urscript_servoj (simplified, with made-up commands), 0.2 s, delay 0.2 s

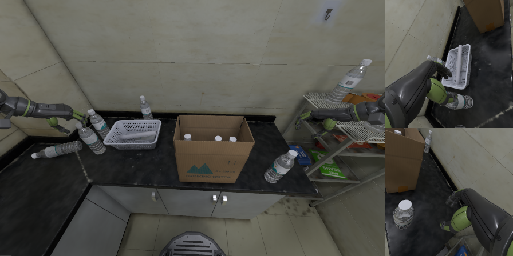R joints 63 71 -49 66 111 -76 -47, 507 -476 1048, 0 14 -99, 78 62 9, 47, tips 15 16 125, 24 78 125, 6 78 125, -10 40 66, -21 40 59. L joints 59 74 -41 65 108 -78 -67, 492 525 1055, 15 4 -99, -63 78 -6, 47, tips 15 -16 124, 24 -77 126, 7 -78 126, -10 -40 66, -21 -39 60. Torso joints 466. Base. Head 2 44. Camera 104 1 1439, 72 2 -69, 3 -100 0
right: servoj([1.1031, 1.2372, -0.8539, 1.1516, 1.9363, -1.3222, -0.8267])
right: rq_move(130)
right: set_thumb([0.015, 0.016, 0.125])
right: set_index([0.024, 0.078, 0.125])
right: set_middle([0.006, 0.078, 0.125])
right: set_ring([-0.010, 0.040, 0.066])
right: set_little([-0.021, 0.040, 0.059])
left: servoj([1.0235, 1.2882, -0.7227, 1.1394, 1.8824, -1.3669, -1.1731])
left: rq_move(131)
left: set_thumb([0.015, -0.016, 0.124])
left: set_index([0.024, -0.077, 0.126])
left: set_middle([0.007, -0.078, 0.126])
left: set_ring([-0.010, -0.040, 0.066])
left: set_little([-0.021, -0.039, 0.060])
set_torso([0.466])
set_base([0.000, 0.000, 0.0000])
set_head([0.0312, 0.7634])

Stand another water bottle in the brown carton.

right: servoj([1.1026, 1.2371, -0.8537, 1.1476, 1.9375, -1.3232, -0.8303])
right: set_little([-0.021, 0.040, 0.060])
left: servoj([1.0227, 1.2903, -0.7227, 1.1456, 1.8825, -1.3651, -1.1688])
left: set_thumb([0.015, -0.016, 0.125])
left: set_index([0.023, -0.077, 0.126])
left: set_little([-0.021, -0.039, 0.059])
set_base([-0.001, 0.096, -0.1047])
